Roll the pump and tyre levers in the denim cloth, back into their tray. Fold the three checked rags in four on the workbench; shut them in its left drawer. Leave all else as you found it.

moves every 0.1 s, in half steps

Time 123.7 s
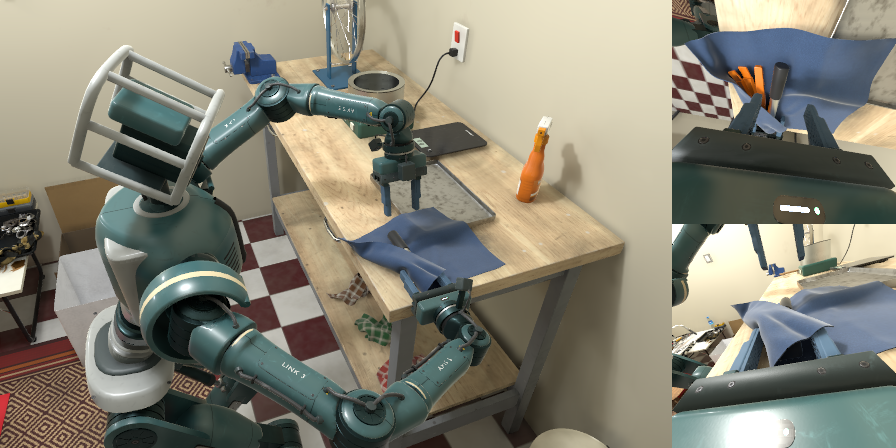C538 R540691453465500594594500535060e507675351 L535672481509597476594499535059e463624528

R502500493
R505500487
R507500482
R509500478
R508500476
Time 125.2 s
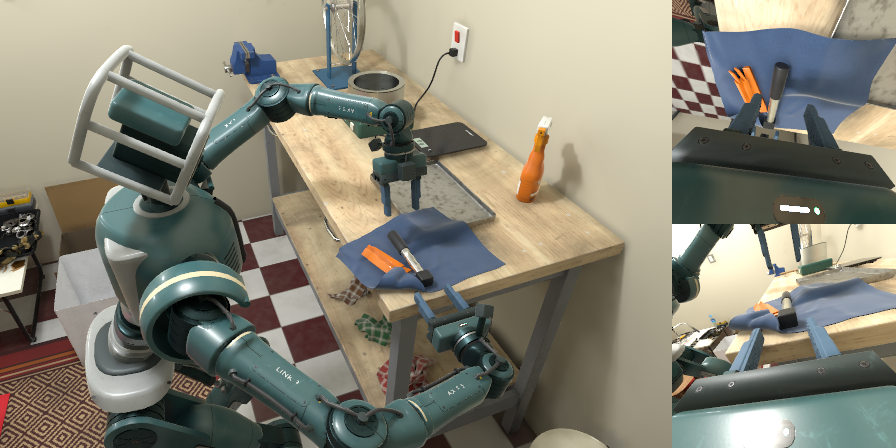C538 R546691435465500594594500535060e504673345 L535672481509597476594499535059e463624528

R511496471
R511494471
R511496471
R510496473
R507498482
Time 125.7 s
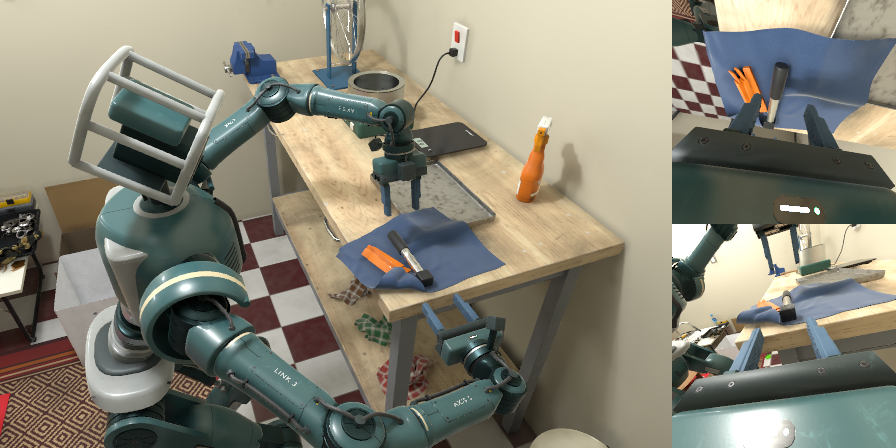C538 R549690427465500594594500535060e503672343 L535672481509597476594499535059e463624528

R503498489
hold
R501500499
hold
hold
L496504490499500501460
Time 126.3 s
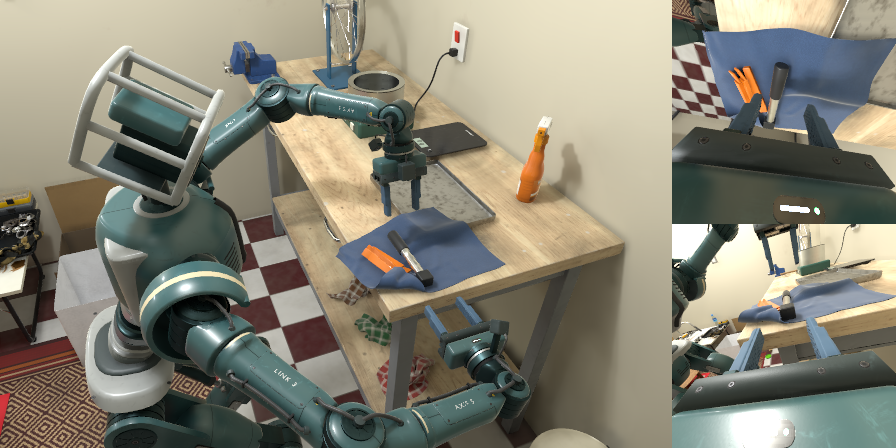C538 R550690426465500594594500535060e503672343 L535672481509597476594499535059e463624528

L493508476497500500460
L490514457496500498460
L484518440496500498460
L480522427496500498462
L478522419494500497500e508492476
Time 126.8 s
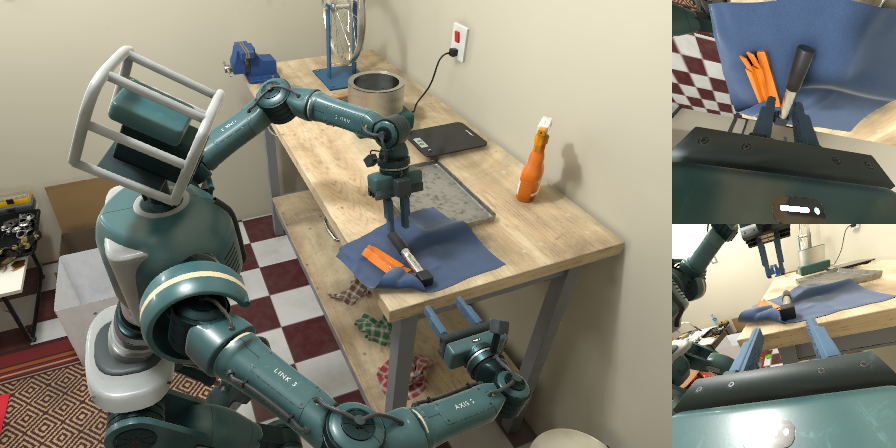C538 R550690426465500594594500535060e503672343 L532676470510596473594500535025e464624525

L479522418493500498500
L479524420493500498500
L482526432
L486526447496500498500
L492526469
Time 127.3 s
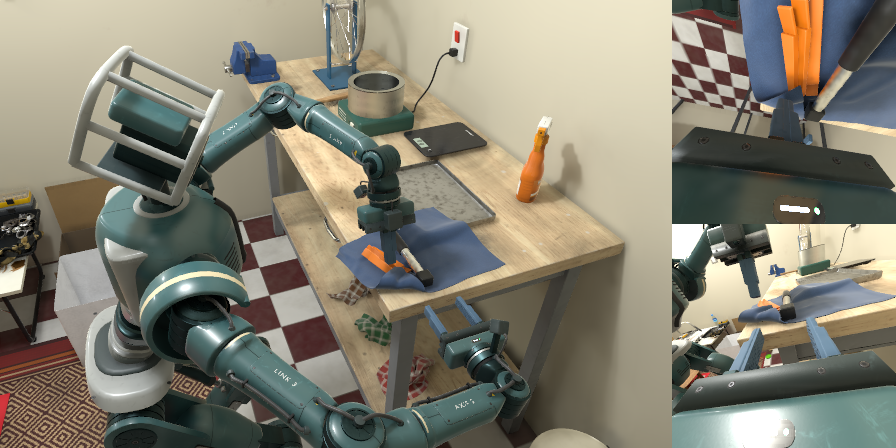C538 R550690426465500594594500535060e503672343 L526682449511594469594500535000e467624518

L497526489
L499526496
L500524494
L502518487
L503512483
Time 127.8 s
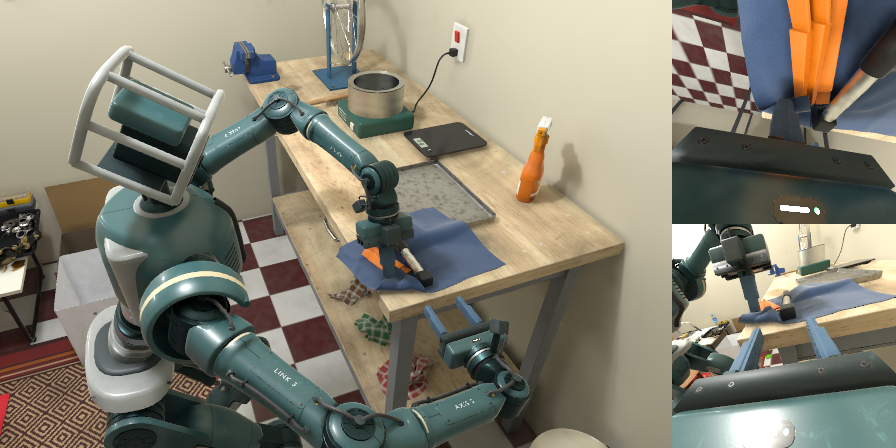C538 R550690426465500594594500535060e503672343 L526690445512594468594500535000e468627517

L502508482
L502506479
L503504477
L503502475
L503502475
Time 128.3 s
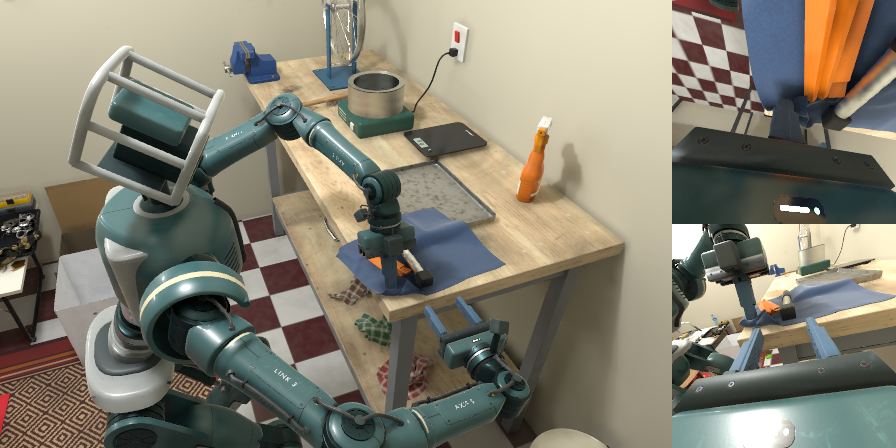C538 R550690426465500594594500535060e503672343 L527691439512594468594500535000e470628512

L502502476
L501500475
L502500473
L505500473
L503502475
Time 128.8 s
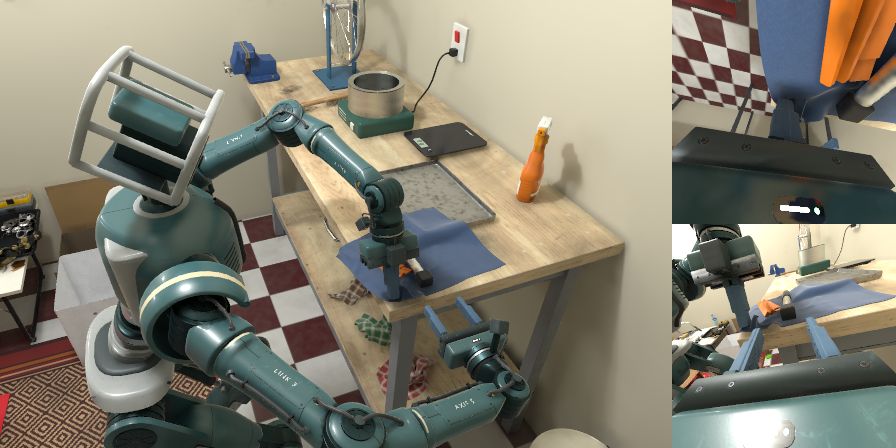C538 R550690426465500594594500535060e503672343 L527691432512594468594500535000e472629506

L503502475
L502500473
L502496473e501496475
L502494473
L503480477
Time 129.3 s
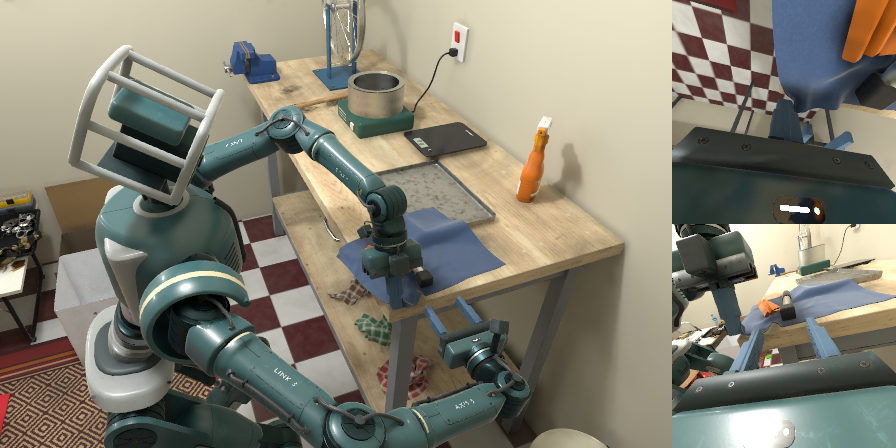C538 R550690426465500594594500535060e503672343 L528691425512594468594500535000e473629499

L502470479
L500466480
L499468482
L502476487
L500486492
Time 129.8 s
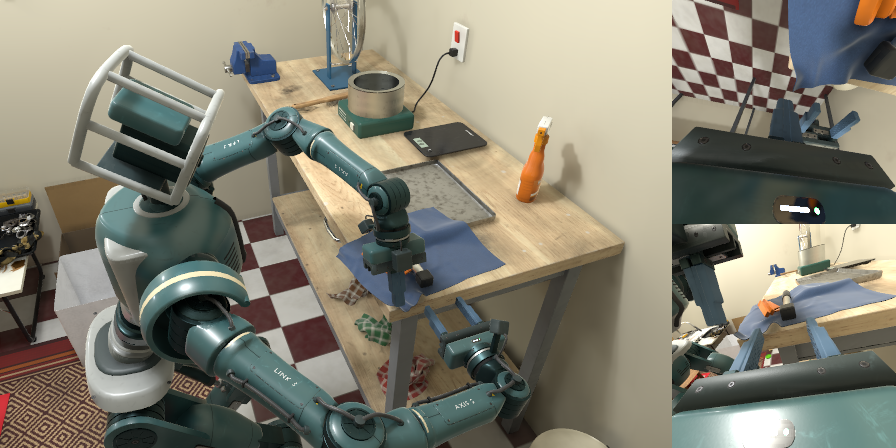C538 R550690426465500594594500535060e503672343 L528683419512594468594500535000e472628494

hold
hold
hold
hold
L501498510501500501536
L502498523504500502500
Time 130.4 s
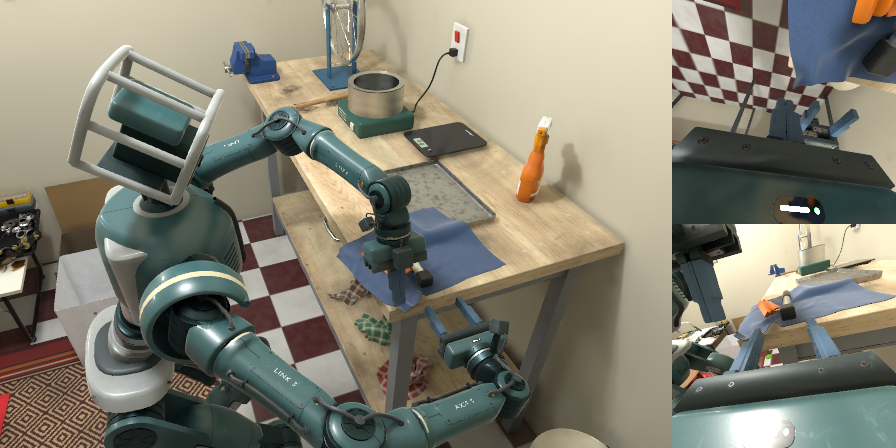C538 R550690426465500594594500535060e503672343 L528682420511594469594500535004e472627493

L505496543507500502500
L507494560510500504500
L508492572514500506500
L510490579515500505500
L510490585515500505500
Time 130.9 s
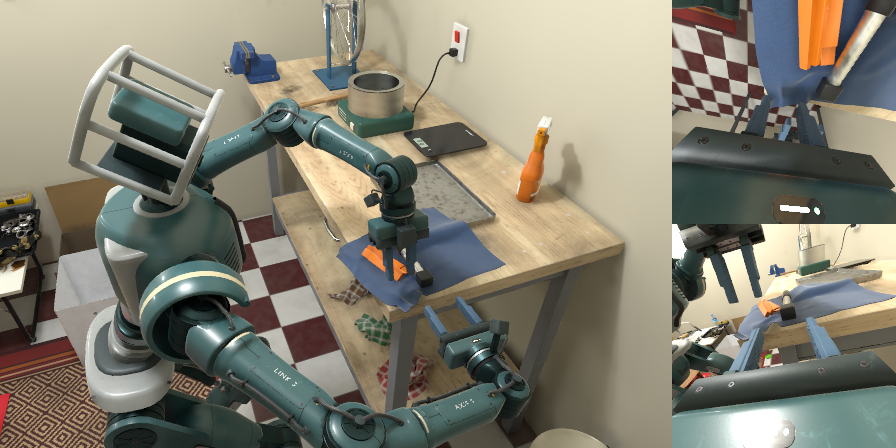C538 R550690426465500594594500535060e503672343 L530680439508598480594500535036e471625500

L511492587515500507500
L510500582515500507500
L510508582515500505500e495496521
L508514584515500505500e495496521
L510518579514500506500
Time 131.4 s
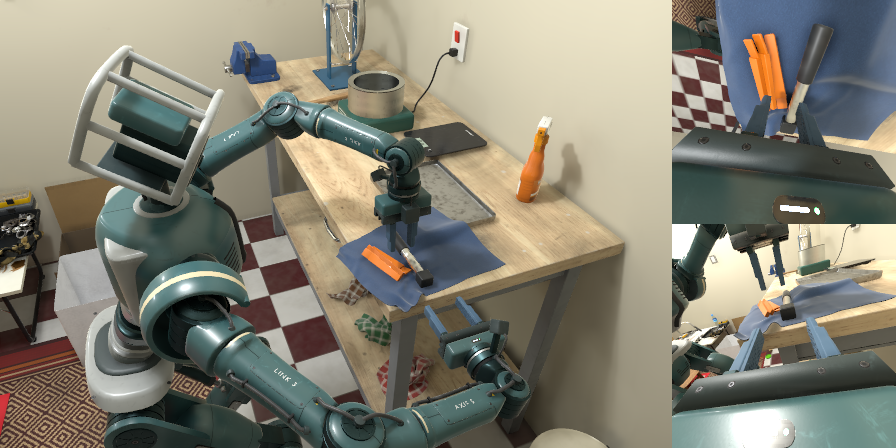C538 R550690426465500594594500535060e503672343 L533681462502600494594500535036e470625507

L508524569513500505500
L507526557511500503500
L504526530
L503526511501500501500
L500524503
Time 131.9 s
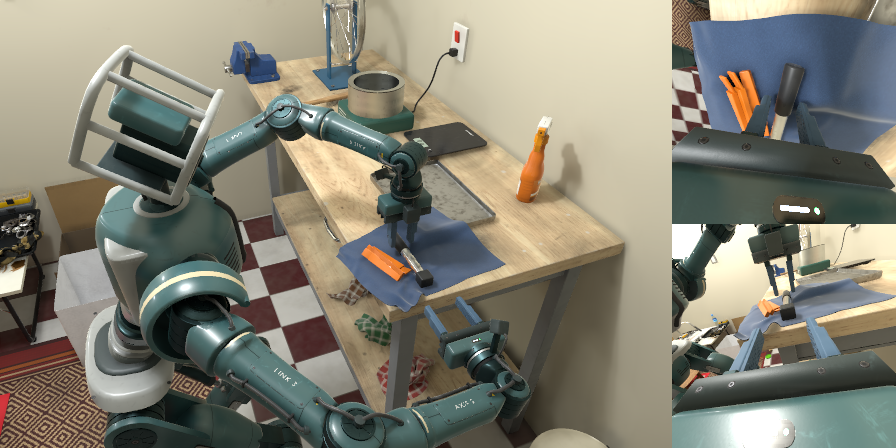C538 R550690426465500594594500535060e503672343 L535688472500600500594500535036e470628511

L500524500
L500522500
L500520500
L500514500
L499508499
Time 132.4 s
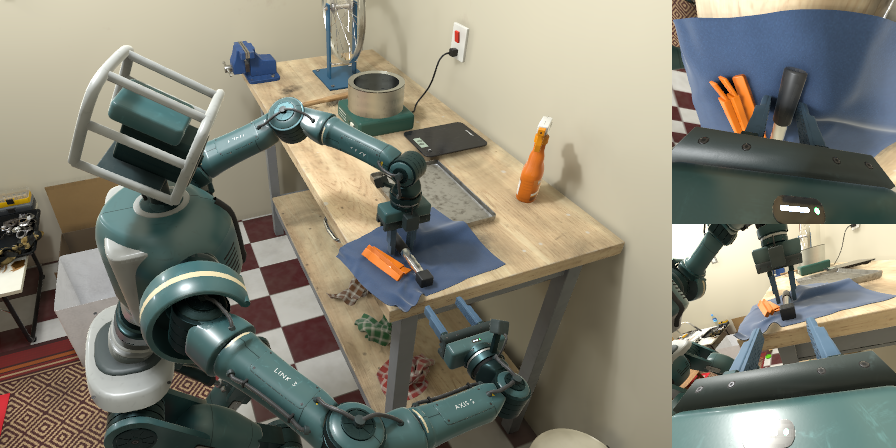C538 R550690426465500594594500535060e503672343 L535693472500600500594500535036e471630512

hold
L500500500
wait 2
L500500500500500500494
hold
L500500500500500500494
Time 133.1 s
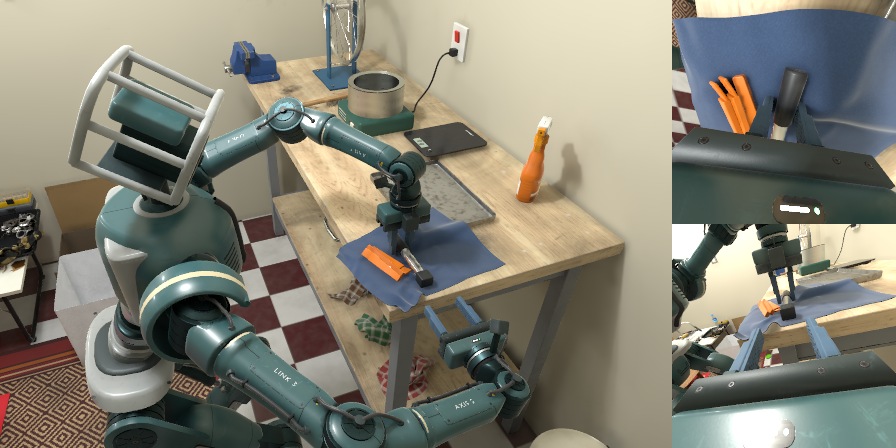C538 R550690426465500594594500535060e503672343 L535694472500600500594500535030e471630512

L500500500500500500494
L500500500500500500494
hold
hold
L500500500500500500494
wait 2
L500498500
L500496500
L501492501
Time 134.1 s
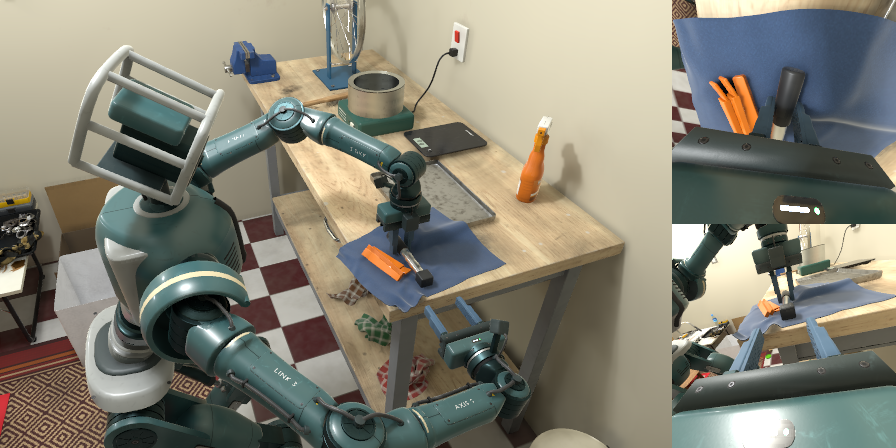C538 R550690426465500594594500535060e503672343 L535693472500600500594500535025e471630512

L503490503
L501492507500494500500
L503494511500488500500
L501496516500486500500
L501498516500484500500
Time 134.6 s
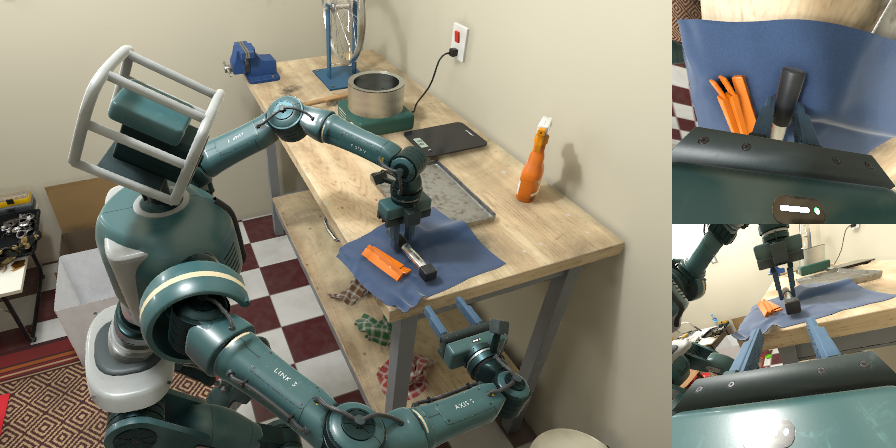C538 R550690426465500594594500535060e503672343 L535692475500600500591500542025e471629513

L501500516500484500500
L501504513500486500500
L500508508500492500500
L498510504
L500508503
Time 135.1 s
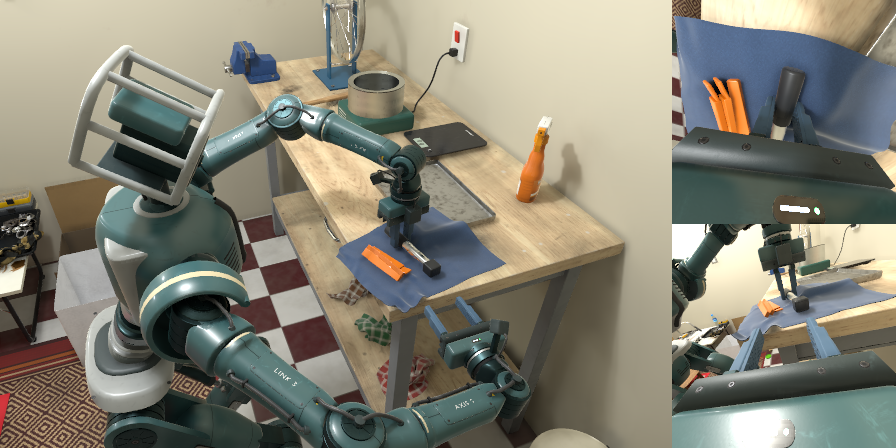C538 R550690426465500594594500535060e503672343 L535693478500600500586500550025e470629515

L500504500
hold
hold
hold
L500502500500500500510
L500502500500500500509
